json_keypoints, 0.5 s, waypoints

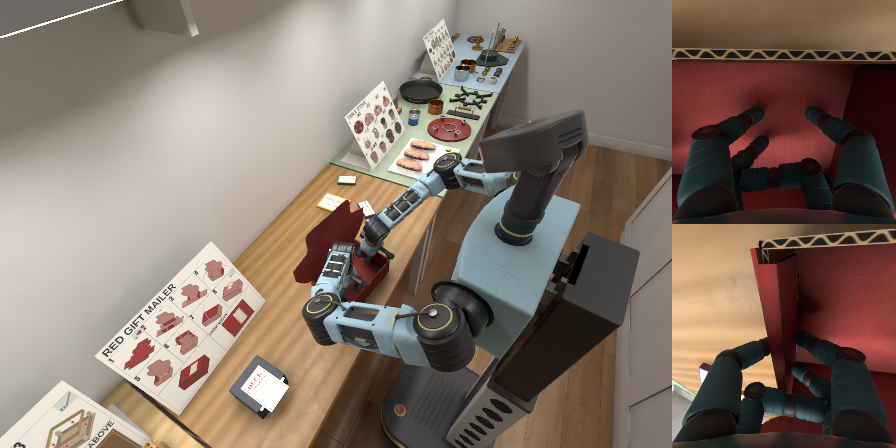R 468 -126 48, 27 -21 -94, 7 98 -19, 7, tips 17 -5 127, 19 18 131, -19 15 127, -19 24 81. L 452 45 18, 0 0 -100, 3 100 0, 42, tips 19 30 131, 19 -28 131, -19 -25 131, -19 -27 85. Base. Camera 21 534 1059, 46 -51 -73, -78 -62 -7
{"right": {"points": [436.2, -101.5, 161.1, 467.3, -139.5, 50.8, 469.3, -113.1, 45.6], "thumb": [17.5, -5.3, 127.1], "index": [18.6, 17.9, 130.6], "middle": [-18.6, 14.7, 126.8], "ring": [-18.6, 24.2, 81.0]}, "left": {"points": [451.1, 45.5, 137.8, 452.5, 76.5, 17.8, 450.7, 14.4, 17.8], "thumb": [19.1, 29.8, 131.5], "index": [18.6, -28.5, 131.3], "middle": [-18.6, -25.2, 131.3], "ring": [-18.6, -27.3, 85.0]}, "base": [0.0, 0.0, 0.000]}

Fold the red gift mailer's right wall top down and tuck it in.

{"right": {"points": [438.1, -87.8, 145.3, 465.8, -132.7, 37.1, 467.8, -113.6, 31.5], "thumb": [18.0, 6.0, 121.7], "index": [18.6, 17.4, 130.6], "middle": [-18.6, 4.4, 123.0], "ring": [-18.6, 26.3, 85.5]}, "left": {"points": [451.6, 46.4, 128.4, 452.7, 79.4, 8.5, 450.9, 14.3, 8.3], "thumb": [19.3, 28.1, 131.8], "index": [18.6, -32.4, 130.8], "middle": [-18.6, -33.4, 130.7], "ring": [-18.6, -27.6, 84.4]}, "base": [-0.1, 0.1, 0.000]}
